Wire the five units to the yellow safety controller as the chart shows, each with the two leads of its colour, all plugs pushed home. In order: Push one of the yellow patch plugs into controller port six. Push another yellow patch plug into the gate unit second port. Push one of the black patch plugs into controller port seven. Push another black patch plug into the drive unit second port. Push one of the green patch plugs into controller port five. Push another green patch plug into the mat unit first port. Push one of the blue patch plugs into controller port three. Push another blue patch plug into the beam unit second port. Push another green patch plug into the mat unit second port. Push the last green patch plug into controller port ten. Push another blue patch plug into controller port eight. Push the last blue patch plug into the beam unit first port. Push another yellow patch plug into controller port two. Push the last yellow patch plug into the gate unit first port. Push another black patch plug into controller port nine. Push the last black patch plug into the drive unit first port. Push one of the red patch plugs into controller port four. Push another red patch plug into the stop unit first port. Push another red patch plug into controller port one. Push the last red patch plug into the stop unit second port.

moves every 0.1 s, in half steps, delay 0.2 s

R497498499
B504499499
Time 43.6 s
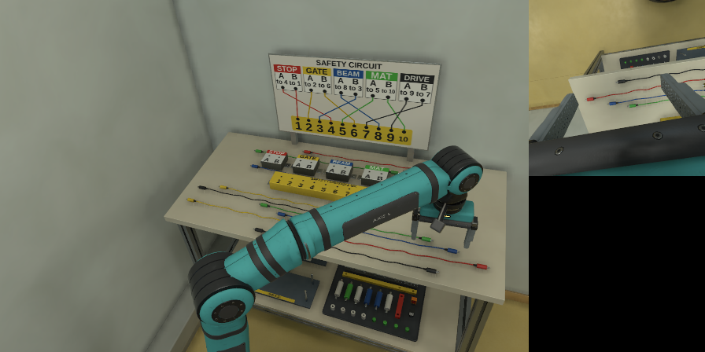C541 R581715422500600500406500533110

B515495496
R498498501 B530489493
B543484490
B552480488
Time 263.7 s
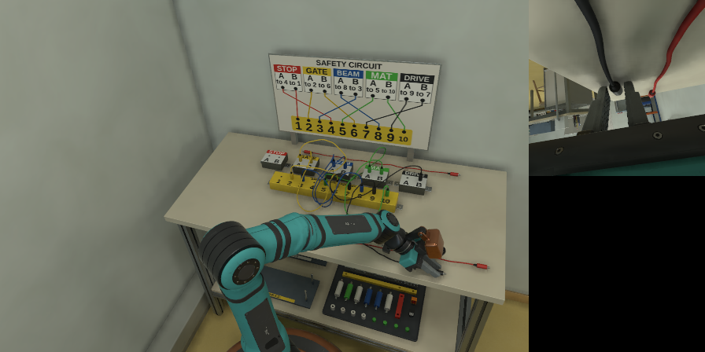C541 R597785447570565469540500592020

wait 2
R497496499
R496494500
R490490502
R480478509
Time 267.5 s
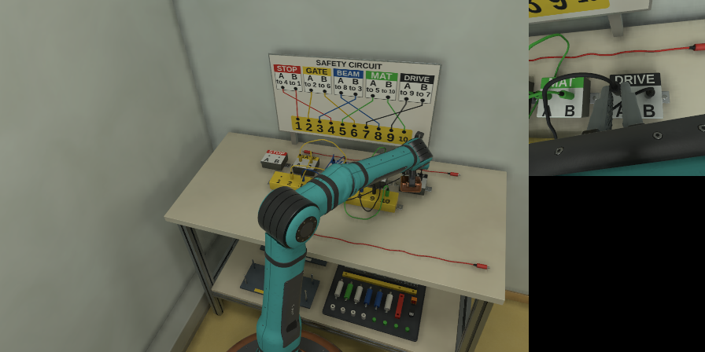C541 R598763548514577563597500478012

hold
hold
R500514500
R500528500
R500536500
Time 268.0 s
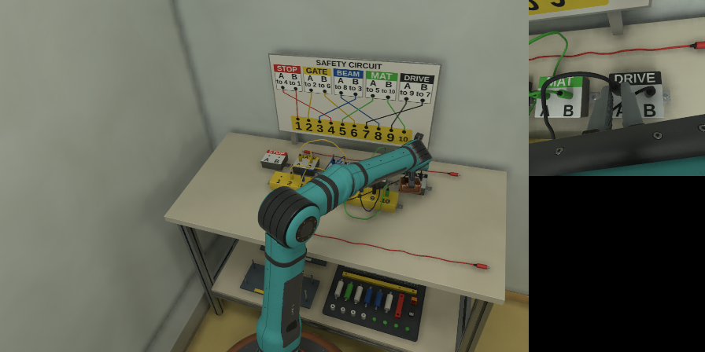C541 R598764548515577563597500477012

R498534499
R496528499
R496522499
R498516499
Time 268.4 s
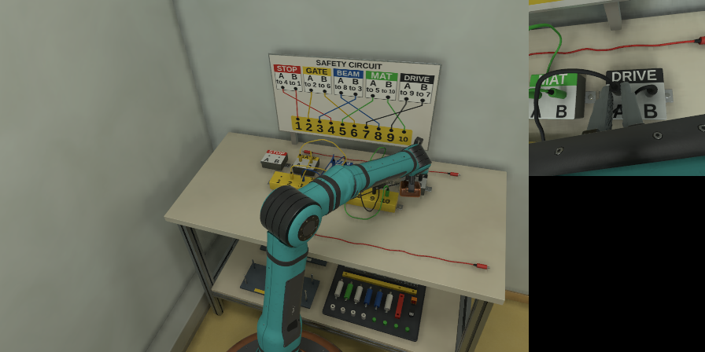C541 R598770548515577563597500477012

R498512499
hold
hold
hold
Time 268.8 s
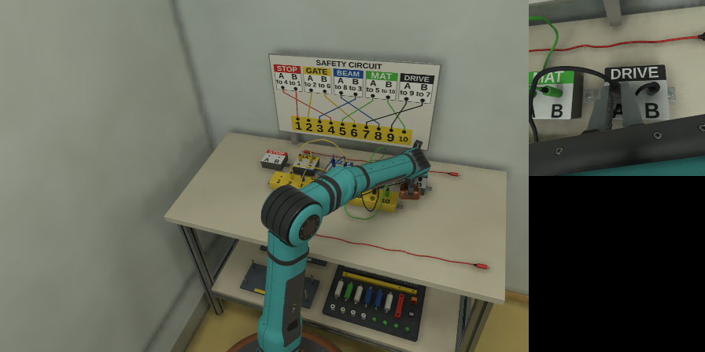C541 R598772548515576563597499477012

R498512499
R498518499
R498524499
R498524500
hold
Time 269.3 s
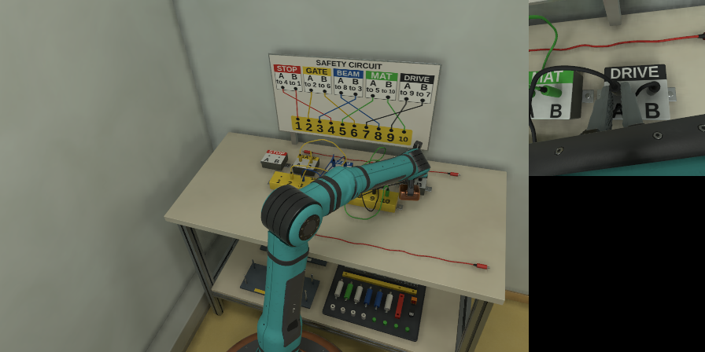C541 R598773548515576563597499477012

R498516500
hold
hold
hold
R498506500
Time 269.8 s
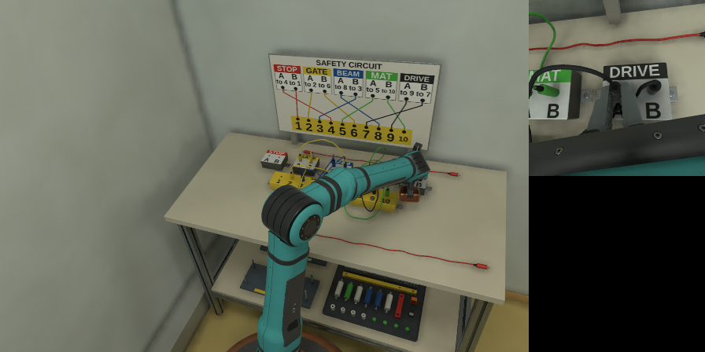C541 R598774548515575564597499477012

R498498500497500503510
R498496500497500503508
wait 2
R497494497
R497492495
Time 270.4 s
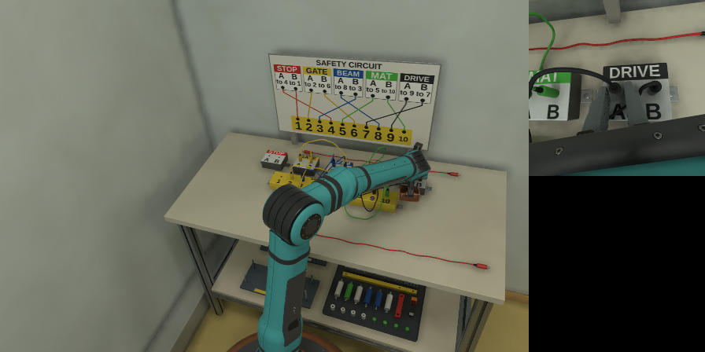C541 R598774548515576563597500477020

R496488491
R493476481
R491460469
R488442460
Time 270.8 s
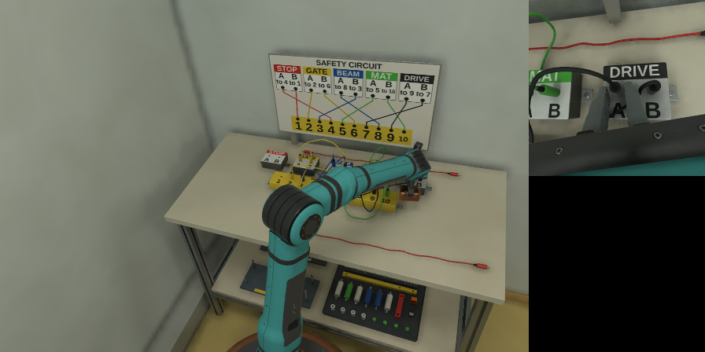C541 R598774548514577563597500477020

R487428454
R488418460
R493412469
R496410482500496500500
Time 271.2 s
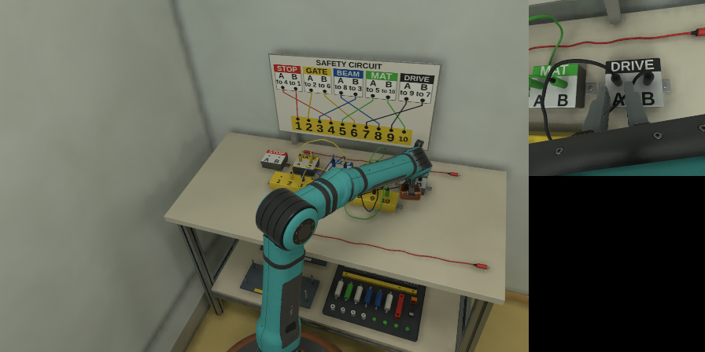C541 R597767542514577563597501477020

R505416495500490500508
R517432504500476498500
R532450514500460500500
R545470522500444500500
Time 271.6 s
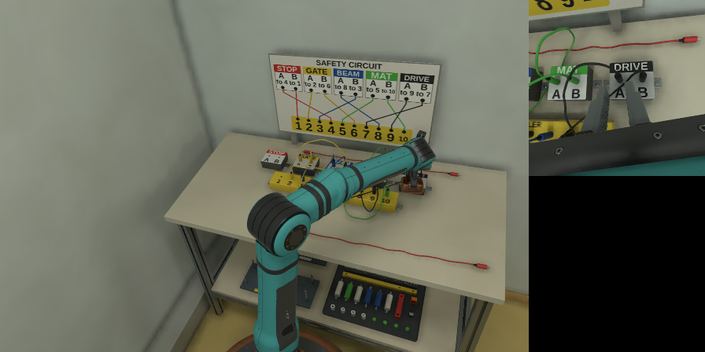C541 R596754539513577563598500479029

R556484527502432500500
R562492530502426500500
R563496530502422500500
R563498530496422497500
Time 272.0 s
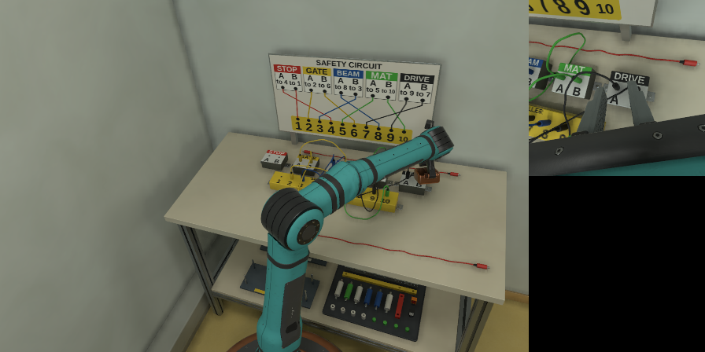C541 R602748541498577564600500503028

R563498529491420496500
R563498531476420485500
R563498530462422473500
R563500532448422454500
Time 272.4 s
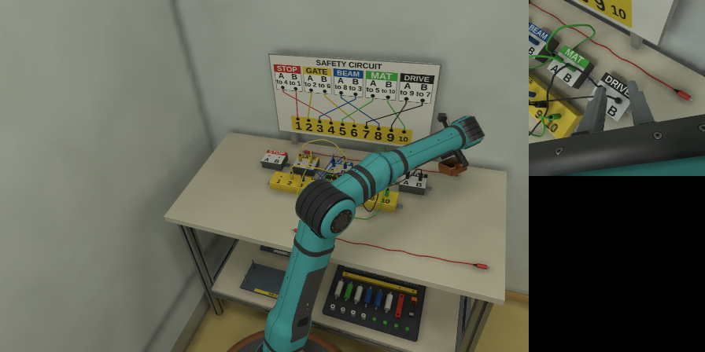C541 R613748546473578556590500543028

R562502531444424439500
R563510530443424423500
R563524531449424415500
R557546527456426407500
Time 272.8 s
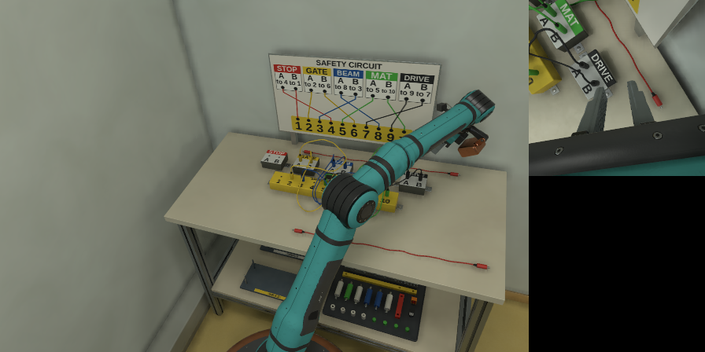C541 R623748551472593525564499576028

R549566524464428404500
R537582515473440403500
R522588510480452408500
R508584508489468423500
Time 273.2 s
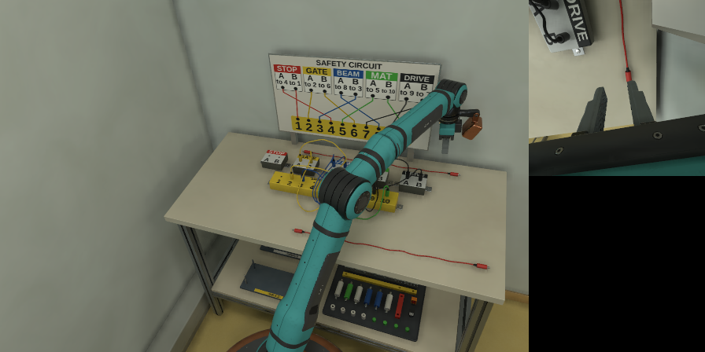C541 R632755555513599497529499596028

R499574506495480440500
R494552505498490462500
R494534503
hold
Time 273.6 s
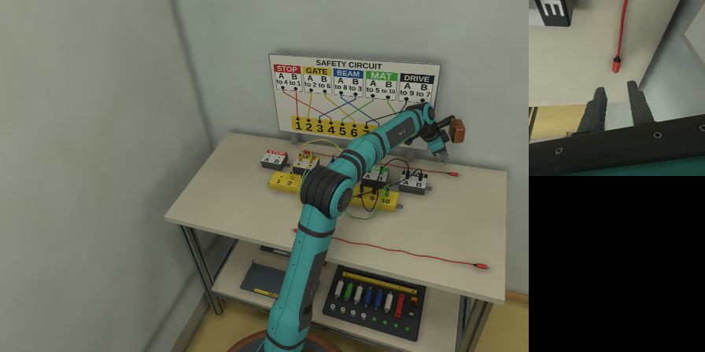C541 R636767556551586494510501600028

hold
hold
hold
R498500498
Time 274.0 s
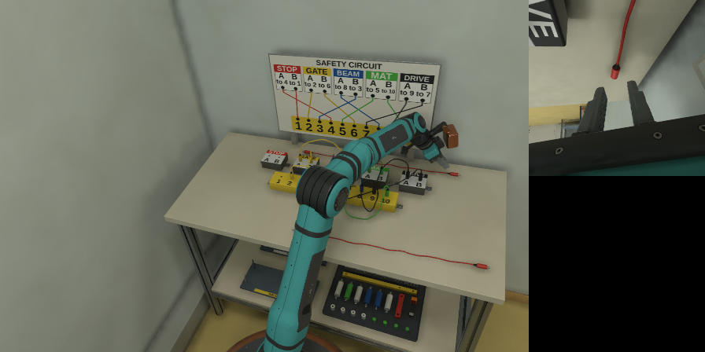C541 R635773557561579495507501600028

R502504498
R510514497
R520526497502498500500
R532540496
R540550495
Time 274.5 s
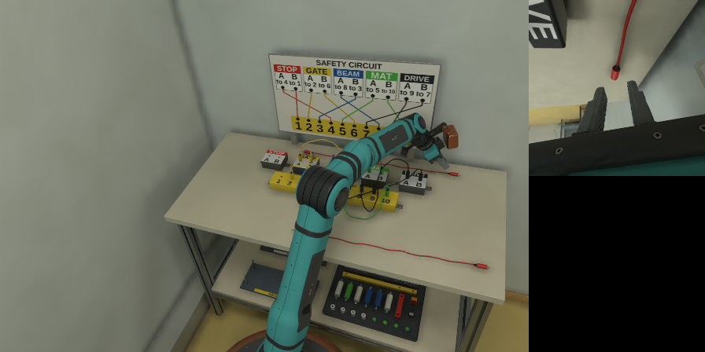C541 R636774557561579496507500600028

R540550496
R534546498
R524532499
R516518497
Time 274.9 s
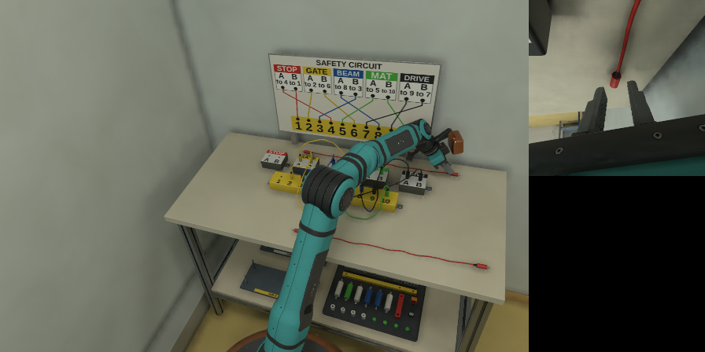C541 R642781556561579497506500600028

hold
hold
hold
hold
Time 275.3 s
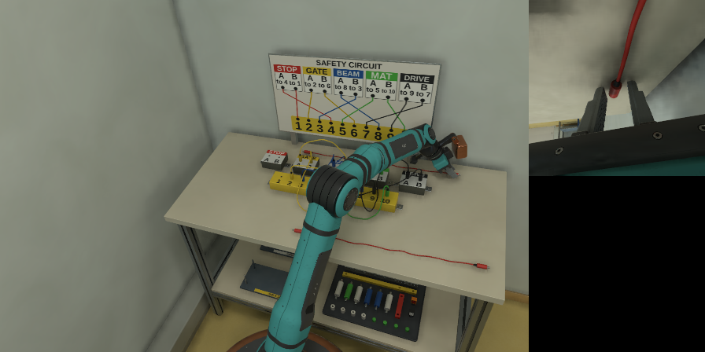C541 R645785556561579497506500600028

R498498500500500498472
hold
hold
hold
R498496498
